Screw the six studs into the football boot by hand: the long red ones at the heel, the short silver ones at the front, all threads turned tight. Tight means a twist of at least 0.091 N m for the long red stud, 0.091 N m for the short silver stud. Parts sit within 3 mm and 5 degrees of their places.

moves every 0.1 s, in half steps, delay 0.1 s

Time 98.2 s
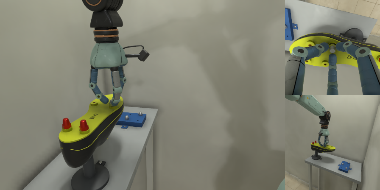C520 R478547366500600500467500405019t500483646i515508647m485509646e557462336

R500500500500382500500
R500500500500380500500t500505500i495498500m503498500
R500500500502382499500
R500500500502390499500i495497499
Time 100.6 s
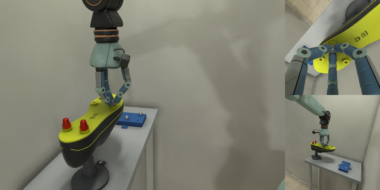C520 R478547366500600500402500518008t500488646i510506646m490506645e557462336

R498502501498618501500
R500500500501618502500
R500500500501618502500
R500502500500620500500
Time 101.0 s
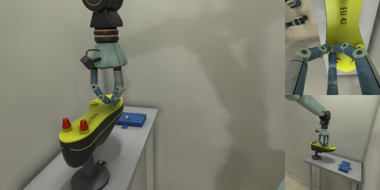C520 R478547366500600500453500588008t500488646i510506646m489506646e557462336

R501502502498618501500
R501502502500620500500
R500500500500618500500
R500502500500620500500
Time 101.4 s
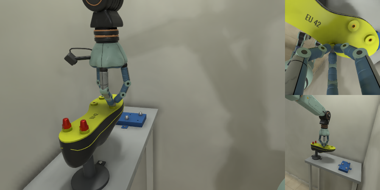C520 R478547366500600500540500592008t500488646i510506646m490506646e556462336

R500502500500620500500
R500502500500618500500
R500502500501618502500
R500500500501612502500t500504498i494498497m503498498
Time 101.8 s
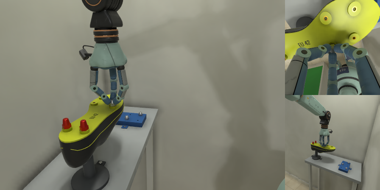C520 R478547366500600500597500526008t500488646i510506646m489506646e557462336

R500502500500566500500t500501499i498499499m501499499
R500502500500512500500t500499500i501501500m499501500
R500500500500456500500t500497500i503502500m497502500
R500500500500412500500t500495500i504502500m496502500
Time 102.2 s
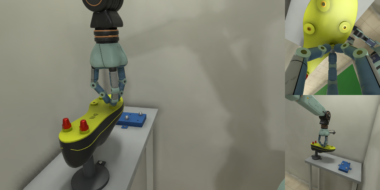C520 R478547366500600500600500492010t500487646i511507646m488507646e557462336

R500502500500394500500
R500500500500390500500t500497500i503502500
R500500500500390500500t500498500i503501500
R500500500502390499500m499501501
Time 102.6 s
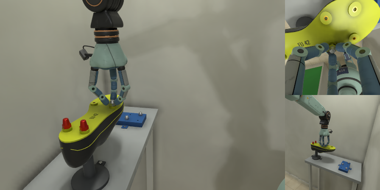C520 R478547366500600500576500565018t500483646i514509646m485509646e557462336

R500500500502392499500
R500500500499394498500t500499501m499501501
R500500500499390498500
R500500500500392500500
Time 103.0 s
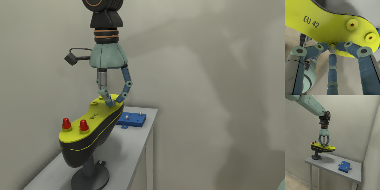C520 R478547366500600500504500600021t500481646i516509646m484510647e556462336

R500502500500392500500
R500504500500390500500
R500506500500392500500
R500508500500394500500
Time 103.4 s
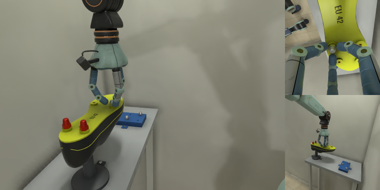C520 R478547366500600500429500570022t500481647i516509646m484510647e557462336

R500506500500392500500
R500504500502398499500
R500500500502436499500
R500500500
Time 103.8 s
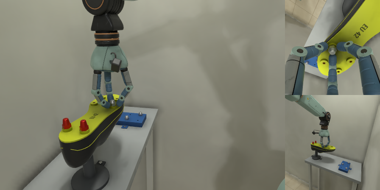C520 R478549366500600500400500503022t500481647i516509646m484510647e556462336

hold
hold
Rt500506500i497498501m504497500
hold
Rt500506500i496498501m504497500
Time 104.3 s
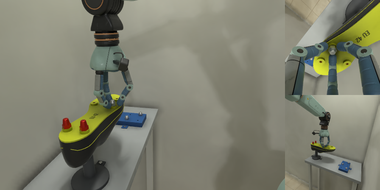C520 R478549366500600500400500499018t500484647i515509647m485509647e556462336

Rt500502500i495497500m505497500
Rt500501499i496498499m503499500
Rt500507497i492496496m507496496
Rt500513493i486492491m513493491
Rt500517492i482490488m518490488
Rm517490489
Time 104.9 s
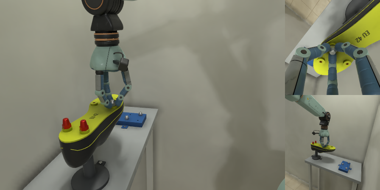C520 R478549366500600500400500499010t500487647i512507647m489507646e556462336

Rt500515492
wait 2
R500500500500502500500
R500500500500508500500
R500500500500522500500
R500500500500542500500
